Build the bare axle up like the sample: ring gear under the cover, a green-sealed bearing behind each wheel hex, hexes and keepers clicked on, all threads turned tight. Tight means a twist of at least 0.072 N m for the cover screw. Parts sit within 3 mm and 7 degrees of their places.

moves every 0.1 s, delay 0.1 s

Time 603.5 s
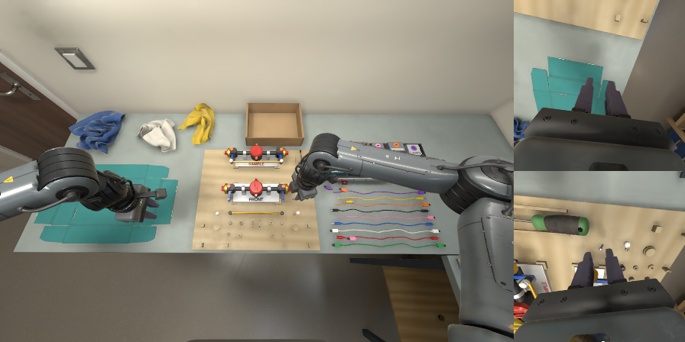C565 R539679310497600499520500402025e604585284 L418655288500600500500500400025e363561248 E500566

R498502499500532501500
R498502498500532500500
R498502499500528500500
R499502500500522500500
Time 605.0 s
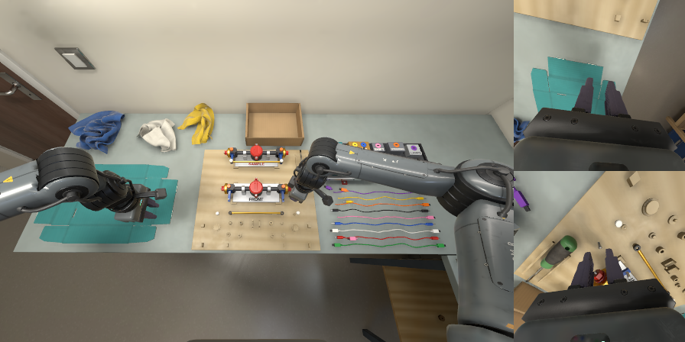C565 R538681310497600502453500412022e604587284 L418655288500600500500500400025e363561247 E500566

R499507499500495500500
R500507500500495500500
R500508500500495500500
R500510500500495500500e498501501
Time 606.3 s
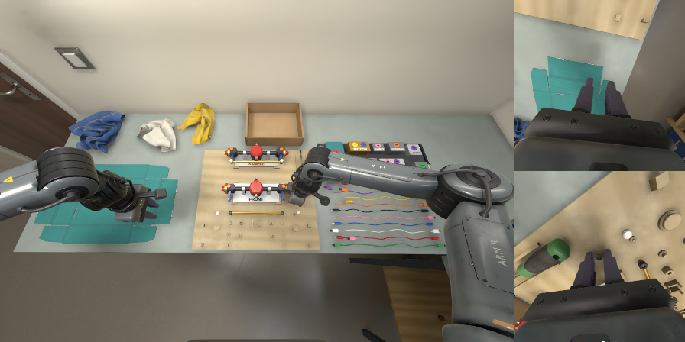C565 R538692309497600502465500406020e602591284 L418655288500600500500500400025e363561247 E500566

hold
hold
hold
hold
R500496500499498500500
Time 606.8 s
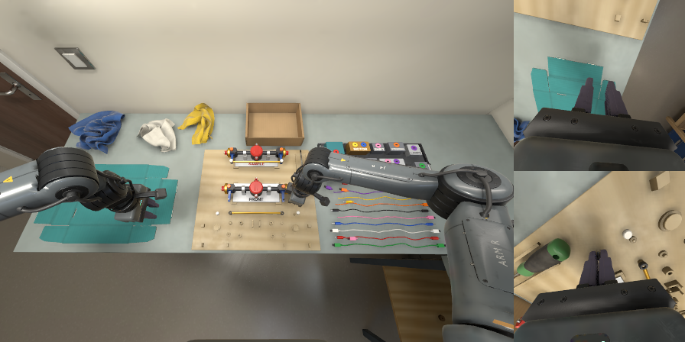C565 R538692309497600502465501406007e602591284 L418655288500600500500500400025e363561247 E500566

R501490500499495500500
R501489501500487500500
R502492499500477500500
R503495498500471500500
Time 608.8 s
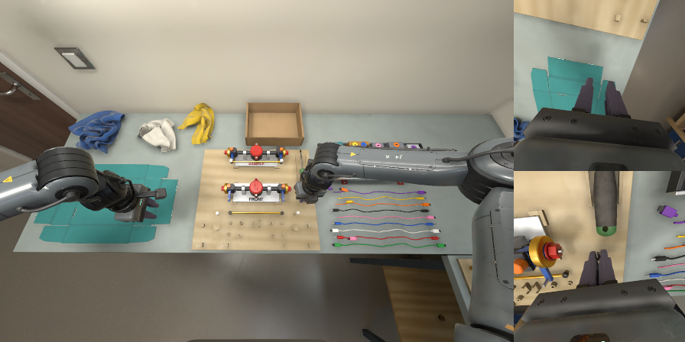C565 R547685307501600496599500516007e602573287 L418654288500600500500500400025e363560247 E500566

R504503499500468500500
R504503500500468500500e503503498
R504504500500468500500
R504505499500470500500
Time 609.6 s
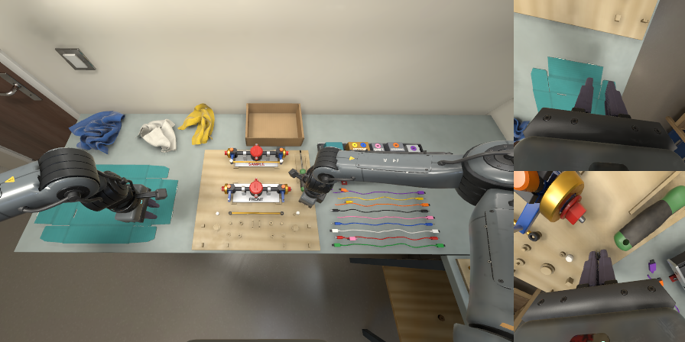C565 R550690306503600498550500586007e602577286 L418655288500600500500500400025e363561248 E500566

R500504500
hold
hold
R500500500500500500513
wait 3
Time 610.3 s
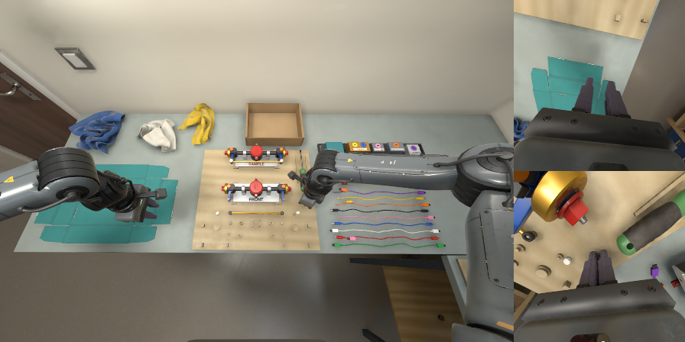C565 R550692306503600498550500587007e602578287 L418655288500600500500500400025e363561248 E500566

hold
hold
R500494500
R500485500
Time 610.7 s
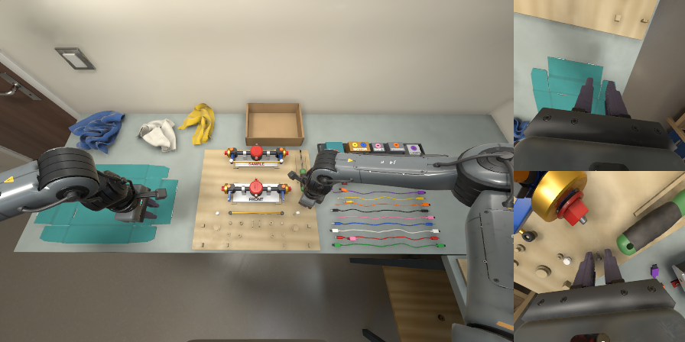C565 R550692306503600498550500587020e602577286 L418655288500600500500500400025e363561248 E500566

R500482501503500506500
R498487502508500515500
R497491502512500522500
R496491502515500526500
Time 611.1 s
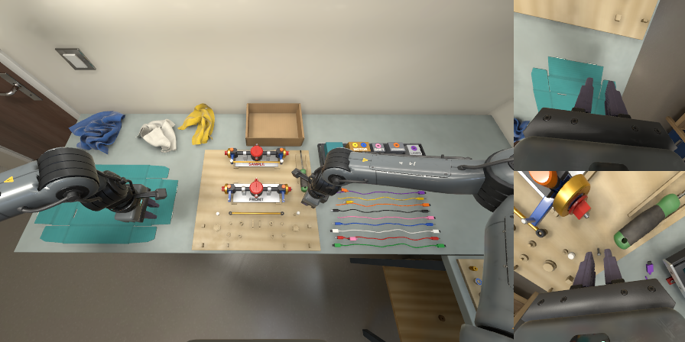C565 R549685307488599506550500587020e617575276 L418655288500600500500500400025e363561247 E500566

R497490502516500528500
R498490502516500529500
R499490502516500529500
R501490501517501529500
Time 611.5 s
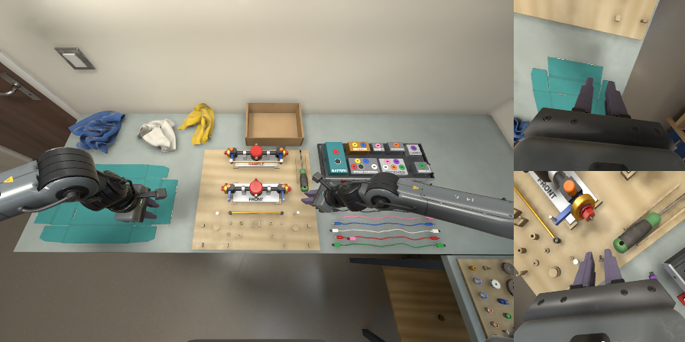C565 R548681308450582528550501587020e636581253 L418655288500600500500500400025e363561247 E500566

R503492501516501526500
R503496501512500520500
R502498501508500513500
R501500500504500506500
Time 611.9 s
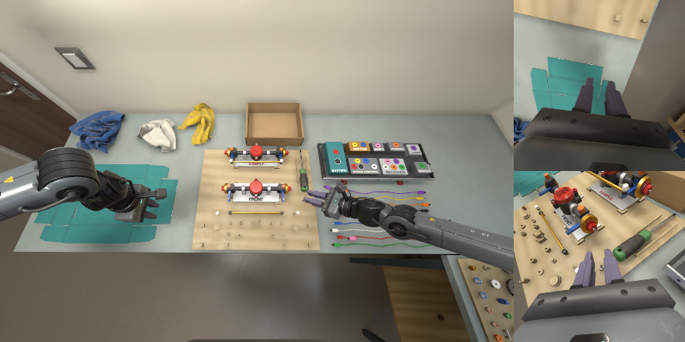C565 R549678308426553542550501587020e640587243 L418655288500600500500500400025e363561248 E500566

hold
hold
hold
hold
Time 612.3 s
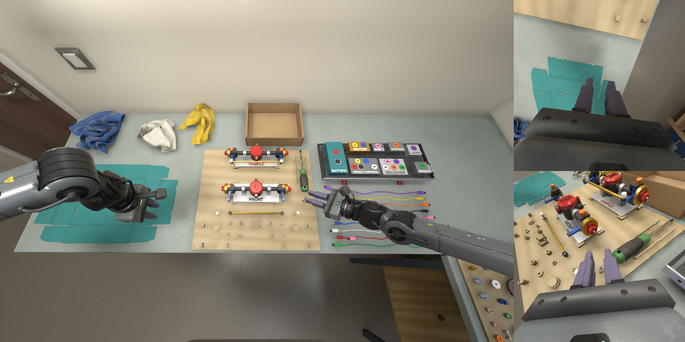C565 R549678308425550543550500587020e639587243 L418655288500600500500500400025e363561248 E500566

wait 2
R499503499500500500505e499499504
R499506499500501500500
R499506499
R500507498
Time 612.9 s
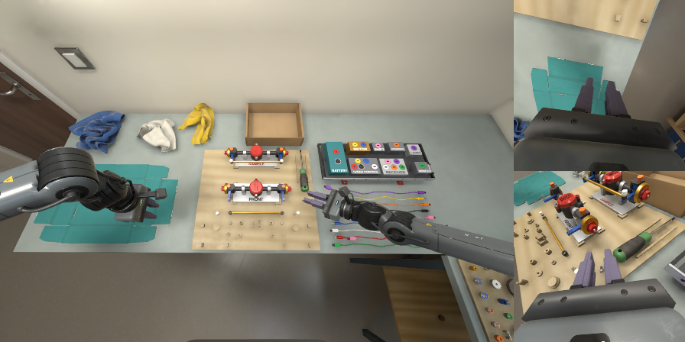C565 R549679308425550544551500586023e639587245 L418655288500600500500500400025e363560247 E500566

R499507499
R499508499
R499511498500501500500
R500512498
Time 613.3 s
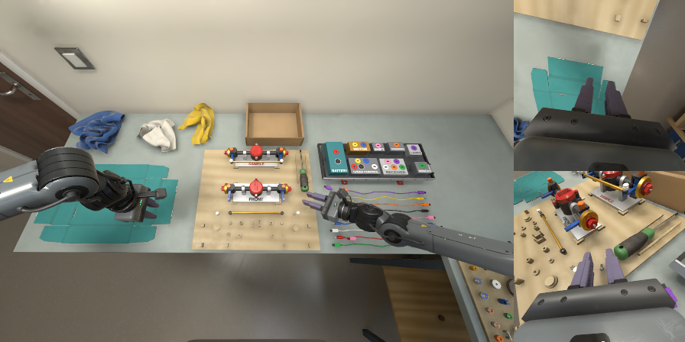C565 R548683307425550544551500586025e638590246 L418655288500600500500500400025e363561247 E500566

R500513499
R500513500
R500508501
R500503500
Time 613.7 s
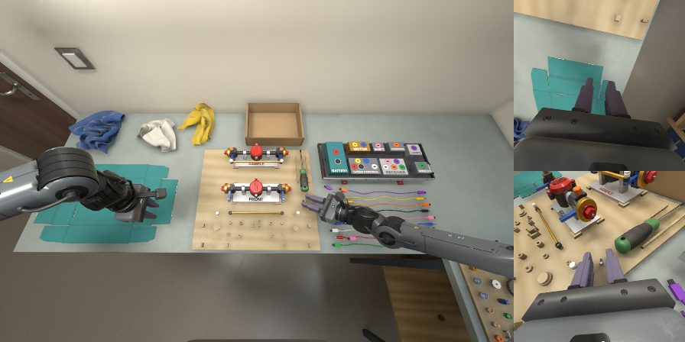C565 R548689307426550544551500586025e636593248 L418655288500600500500500400025e363561248 E500566

hold
hold
R500500500500500500474
hold
hold
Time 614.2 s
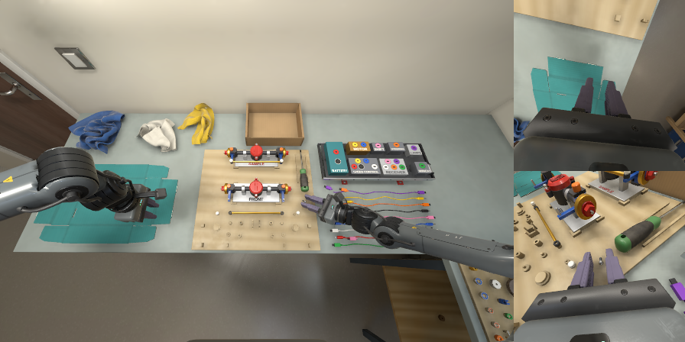C565 R548689307426550544551500586020e636593248 L418655288500600500500500400025e363561248 E500566

hold
hold
hold
R500499500
R500492500
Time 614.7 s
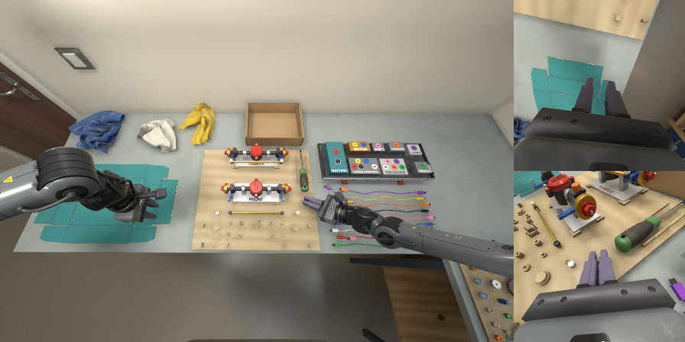C565 R548689307426550544551500586007e636593248 L418655288500600500500500400025e363561247 E500566

R499483502499502498500e507492490
R495476505494508492500
R489472507489513486500
R482469510486516483500
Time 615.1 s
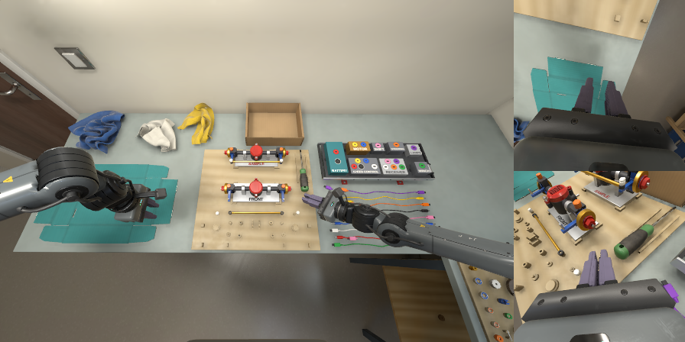C566 R546679309437562547561501579007e639587245 L418655288500600500500500400025e363561248 E500566

R478470511484517482500
R476474512483517483500
R475478513483517485500
R472480514482517486500
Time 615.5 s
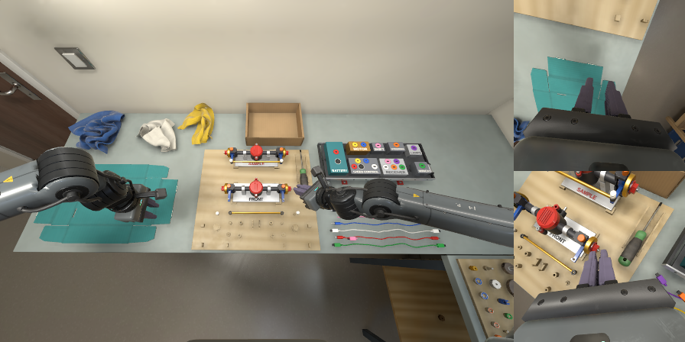C565 R535667314467585541579502561007e627580266 L418655288500600500500500400025e363561248 E500566

R468482515480518486500e424473570
R465486515478520487500e416472559
R462490514477520488500e416480544
R460496513476519491500e418484530
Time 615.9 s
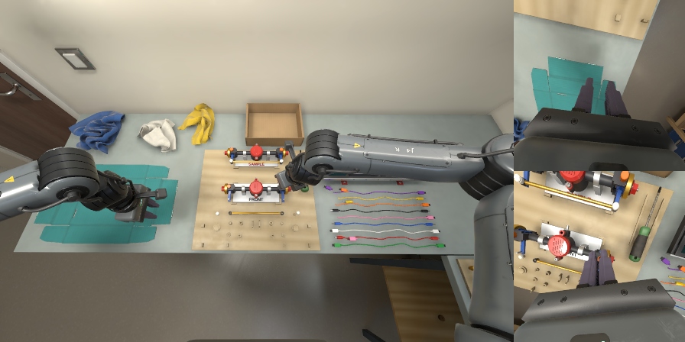C565 R520661320493598517593501536007e593570291 L418655288500600500500500400025e363561248 E500566

R459502512476519493500e415484519
R463509510477518495500e421491510
R469517508479517497500e429504502
R476521506483514499500e441512497
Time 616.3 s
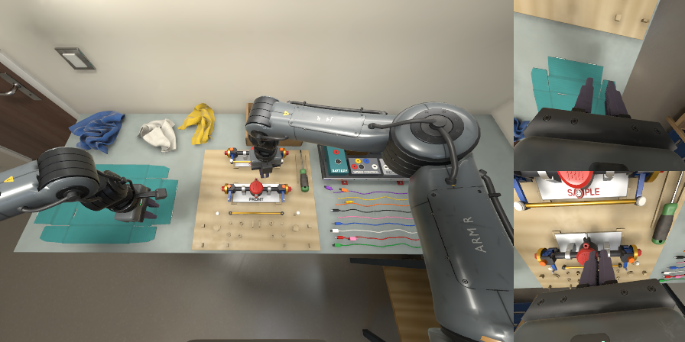C565 R504665325502598482600500508007e558566297 L418654288500600500500500400025e363560248 E500566

R485520504490509500500e460514496
R494516502495504500500e479512496
R498508502
R500502500
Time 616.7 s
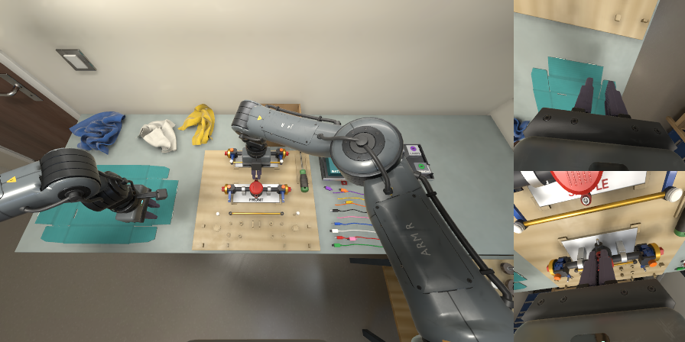C566 R500672326500596471600500500007e545572295 L418655288500600500500500400025e363561248 E500566

hold
hold
hold
hold
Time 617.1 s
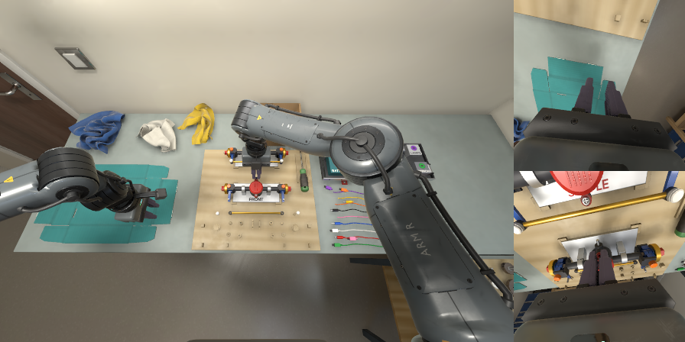C565 R500671326500596472600500500007e546571295 L418655288500600500500500400025e363561248 E500566

hold
R500502500499500500500
R500504500
R500505500
R500505500
hold
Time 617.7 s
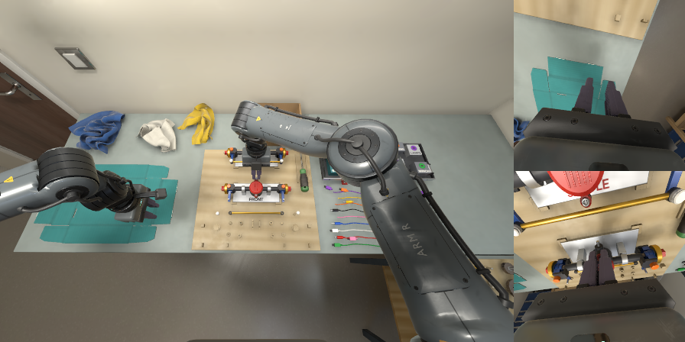C565 R500673326500596471600500500007e545573295 L418655288500600500500500400025e363561248 E500566

hold
hold
R500502501
R500504500
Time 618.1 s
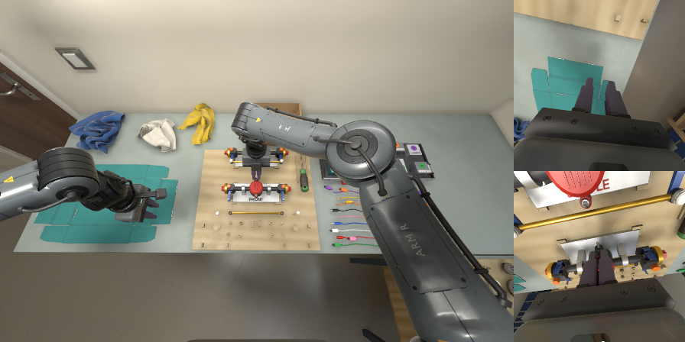C565 R500674326500596471600500500008e544574295 L418655288500600500500500400025e363561248 E500566

R500503500
hold
hold
R500502500500501500510
R500502500500501500508
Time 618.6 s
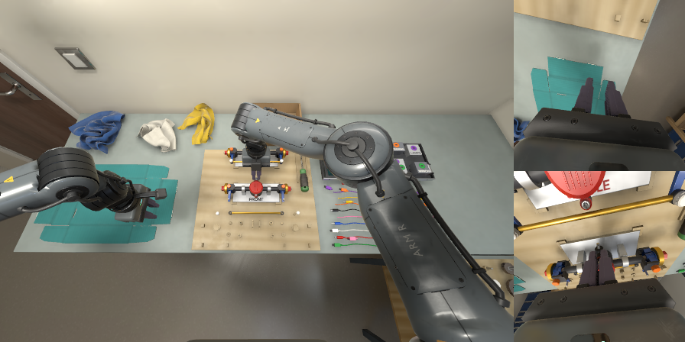C565 R500674326500596471600500500007e544574295 L418655288500600500500500400025e363561248 E500566

hold
hold
hold
hold
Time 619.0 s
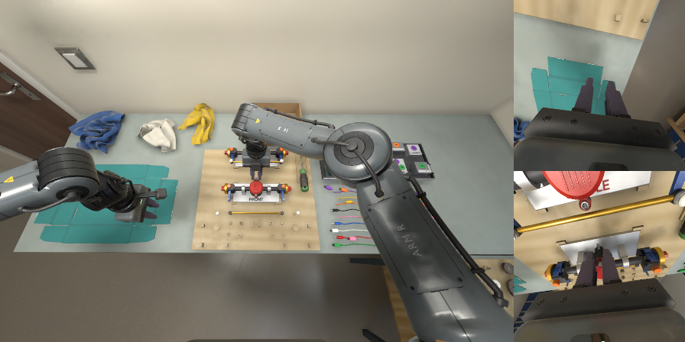C565 R500675326500596471600500499015e544574295 L418655288500600500500500400025e363561248 E500566

R500494500500499500500
R500485499501498500500
R498479496502491500500
R496478490503481500500
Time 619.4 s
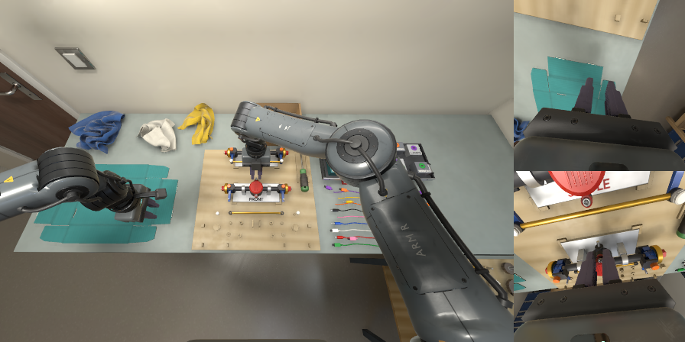C565 R500670326501596472600500502015e545570295 L418655288500600500500500400025e363561248 E500566

R492482482504473501500
R490488477505470502500
R489495475505469502500
R488500474505469503500
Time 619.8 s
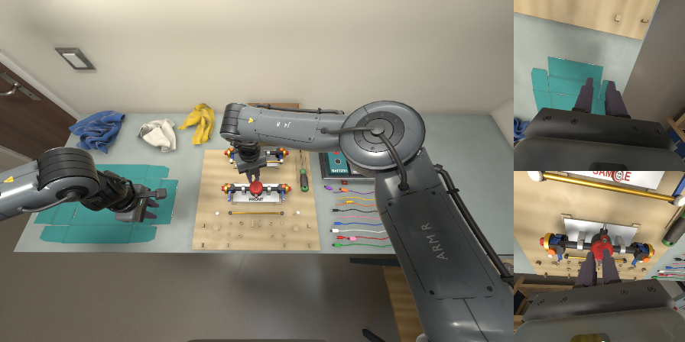C565 R496664317509598481590500543015e546560295 L418655288500600500500500400025e363561248 E500566

R487504473504470504500
R487508474504470504500
R487512475504470504500
R487515477503469505500
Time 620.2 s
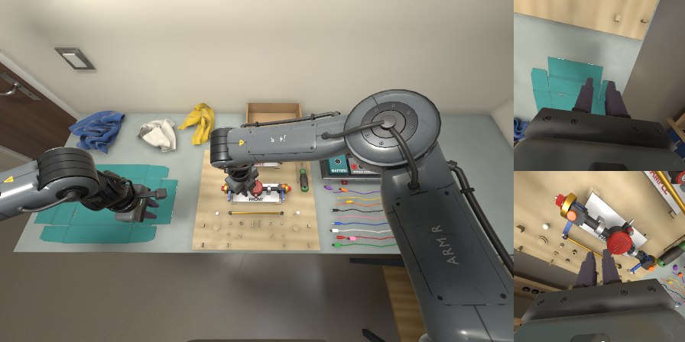C565 R491665307510599491565500576015e545557294 L418655288500600500500500400025e363561248 E500566

R488518479502469505500
R489521481501470506500
R491522484501473506500e501514502
R495519490501479504500e501515502
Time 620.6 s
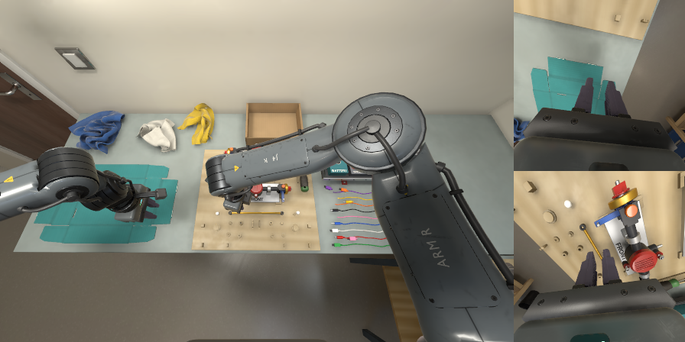C565 R486673297505600498523501597015e541558293 L418655288500600500500500400025e363561248 E500566

R497512494500486503500
R498505498
hold
hold
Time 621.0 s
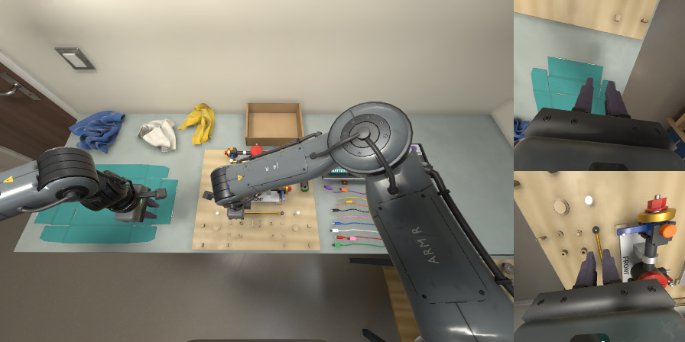C565 R484679294500600499501501600015e541562294 L418655288500600500500500400025e363561248 E500566

hold
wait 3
R501513500e503516502
R502525500501500500500e503529502 Le500498500
R501526499e502529501
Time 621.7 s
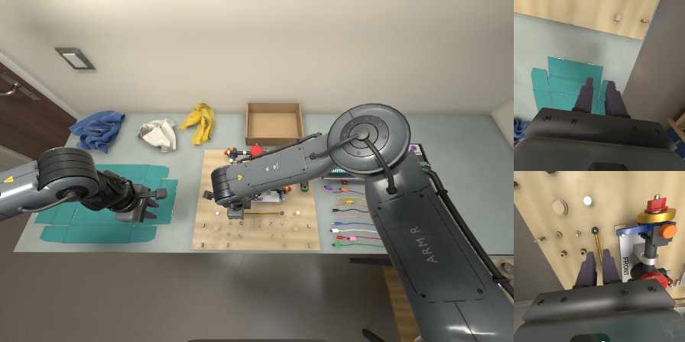C565 R484681295500600500501500600015e542565294 L418655288500600501500501400025e363561248 E500566

R500520500e502524500
R500511500e502516500
hold
hold
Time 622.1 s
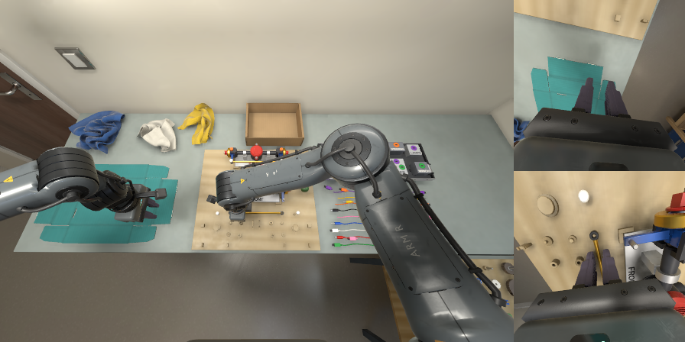C565 R485690294500600500501500600015e543576294 L418655288500600500500500400025e363560248 E500566

R500500500
R500500500500500500484
hold
hold
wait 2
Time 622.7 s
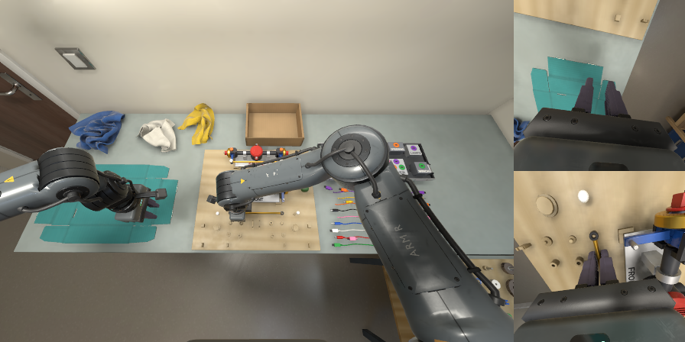C565 R485690294500600500501500600005e543575294 L418655288500600500500500400025e363560248 E500566

hold
R500499500
R500491500
R500481501
R500468506
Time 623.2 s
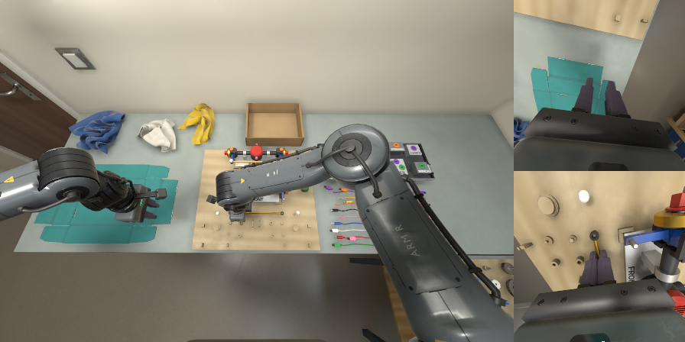C565 R485688294500600500501500600005e544573295 L418655288500600500500500400025e363560248 E500566

R500459510
R500458518
R500465523
R500488518
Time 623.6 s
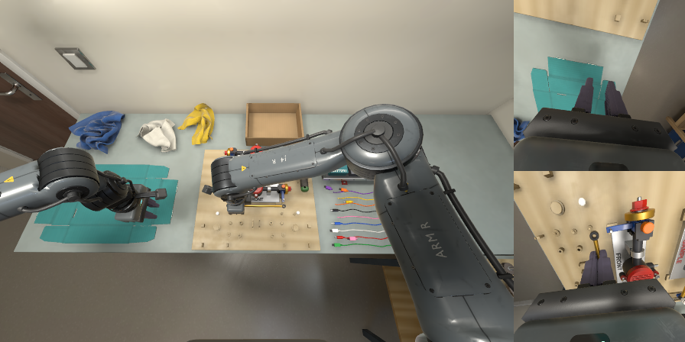C565 R485671300500600500501500600005e548561295 L418655288500600500500500400025e363560248 E500566

R500510509
R500513503
hold
hold
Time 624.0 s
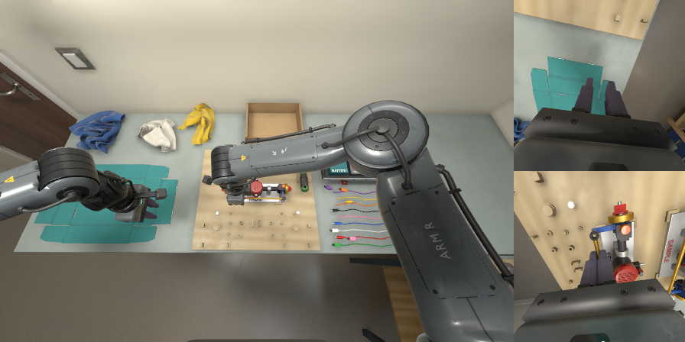C565 R485672304500600500501500600005e547563295 L418655288500600500500500400025e363560248 E500566

hold
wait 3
R499504500500499498500
R498507499499499496500
R498507499
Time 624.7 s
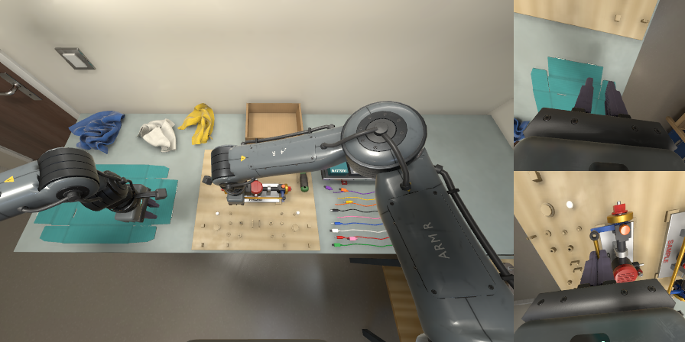C565 R485673304502600500500500600005e544564295 L418655288500600500500500400025e363560248 E500566

R500506500
R501505500
R501503500
R500502500500500502500
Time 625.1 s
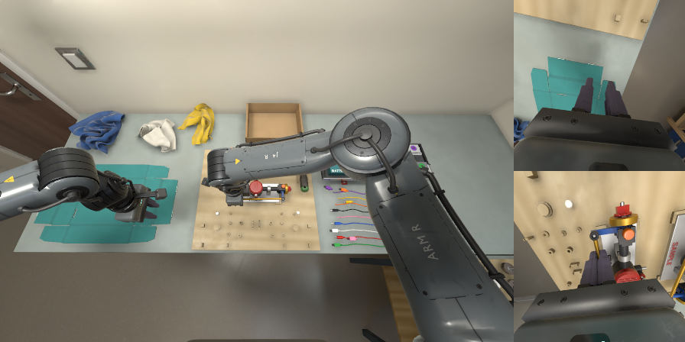C565 R484676304504600499500501600005e543566294 L418655288500600500500500400025e363560248 E500566

hold
R500502500500500503500
R500503500
R500504500
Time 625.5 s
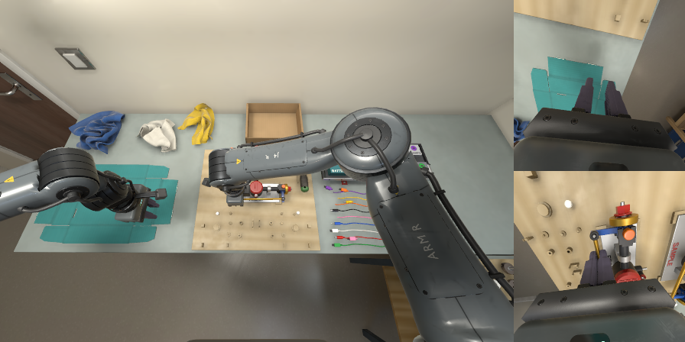C565 R485676304502600499500501600005e545566295 L418655288500600500500500400025e363560248 E500566

R499505500
R500503500501500501500
R500503500
R500502500500500499500
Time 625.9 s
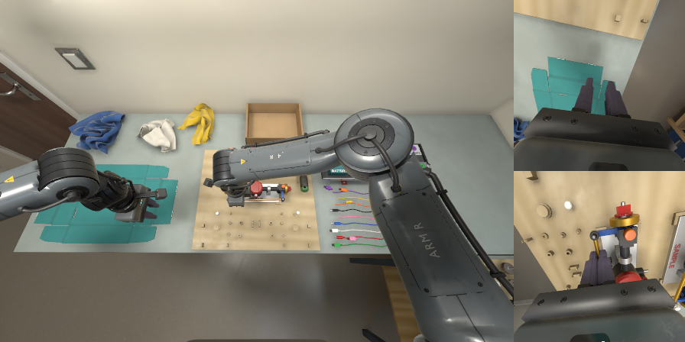C565 R484677304499600500500500600005e546567295 L418655288500600500500500400025e363560248 E500566

hold
R500502500500500499519
hold
hold
hold
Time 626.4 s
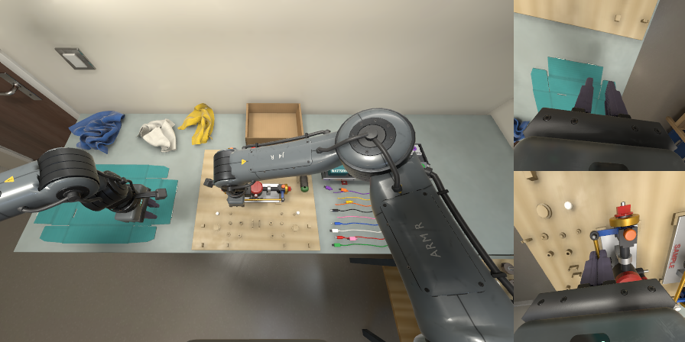C565 R484677304499600500500500600005e546567295 L418655288500600500500500400025e363560248 E500566

R500502500
hold
R500498500
R501490500
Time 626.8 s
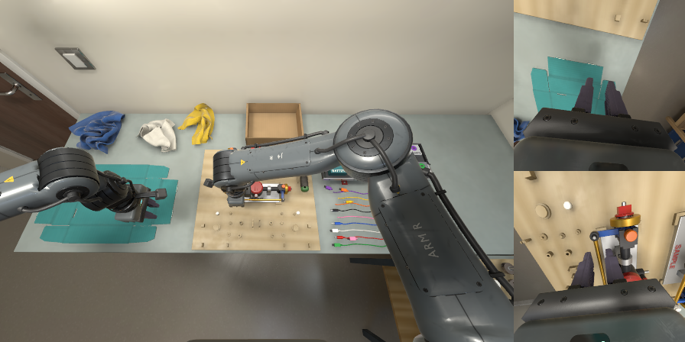C565 R484678304500600500500500600024e545567295 L418655288500600500500500400025e363560248 E500566

R505480499500499500500
R519476498500497500500
R534477495499495500500
R545484493499495500500
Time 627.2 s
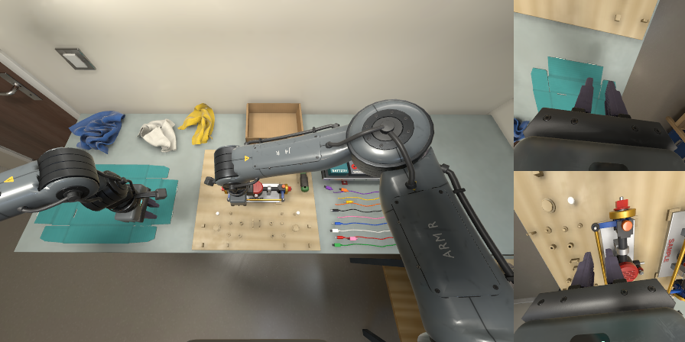C565 R490669303500600500497500600024e555559296 L418655288500600500500500400025e363560248 E500566

R549492492500494500500
R550500491500494499500
R550505491500494499500e541493495
R550509491500494500500e541496493
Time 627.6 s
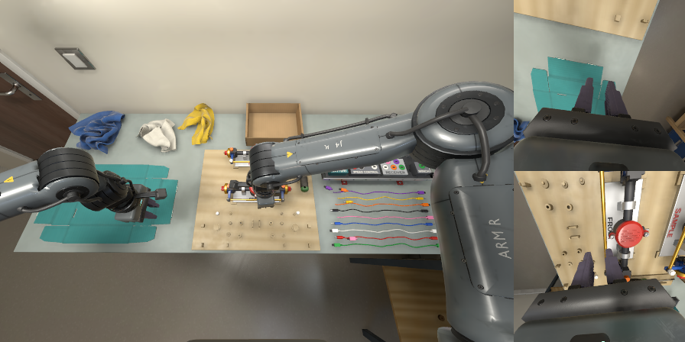C565 R512667300501600500488500599024e575555295 L418655288500600500500500400025e363560248 E500566

R549513492499494500500e546507491
R547519493499494500500e545520490
R543524493500494500500e545527488
R533524495500495500500e534527489
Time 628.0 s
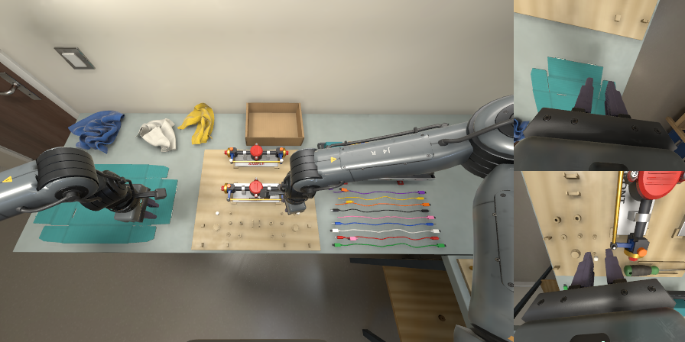C565 R533673296500600500478500598024e595561290 L418655288500600500500500400025e363560248 E500566

R522522496500497499500e523528491 Le501500501
R510512498e512519495
R502503499500499500500
R500500501
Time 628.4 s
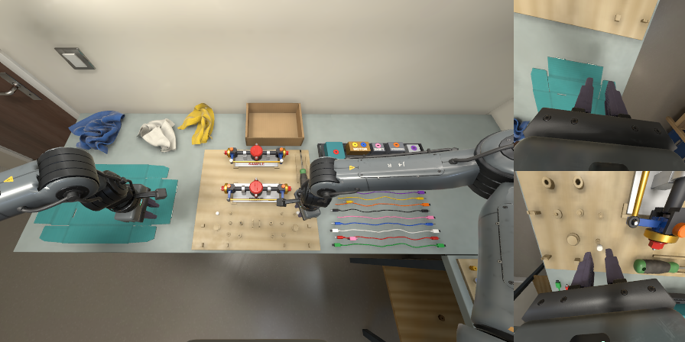C565 R541680295501600500474500597024e601569287 L418655288500600500500500400025e363560248 E500566

hold
hold
hold
hold
R499513500
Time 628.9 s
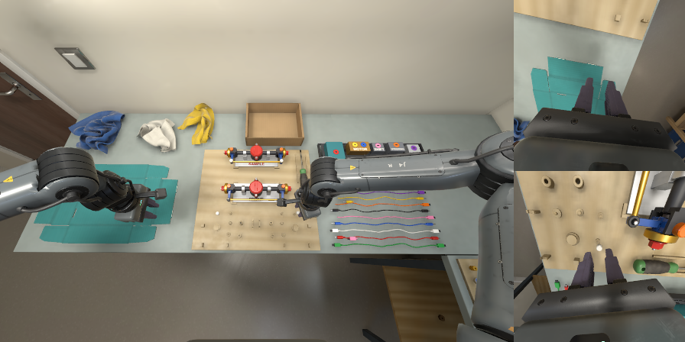C565 R541680295500600500474500597024e601569287 L418655288500600500500500400025e363560248 E500566

R499525500
R500525499500501500500
R500519500
R500511500
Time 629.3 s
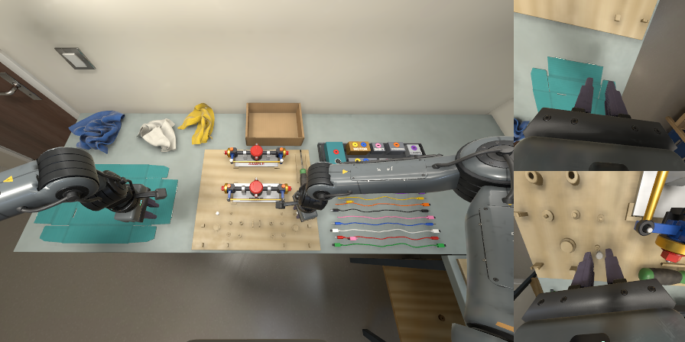C565 R541691295501600500475501597024e599576288 L418655288500600500500500400025e363560248 E500566

hold
hold
hold
R500500500500500500476
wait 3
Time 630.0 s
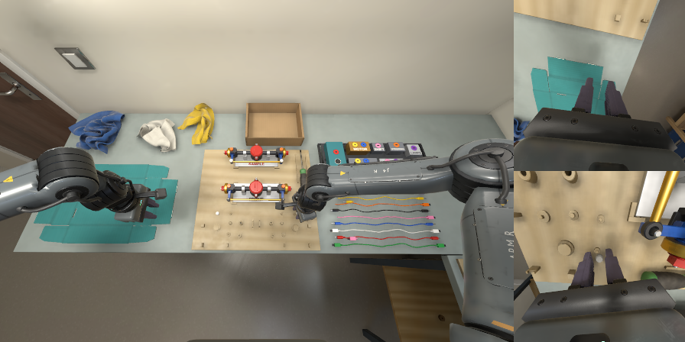C565 R541691295500600500475500597024e599577288 L418655288500600500500500400025e363560248 E500566

hold
hold
hold
hold
R500496500
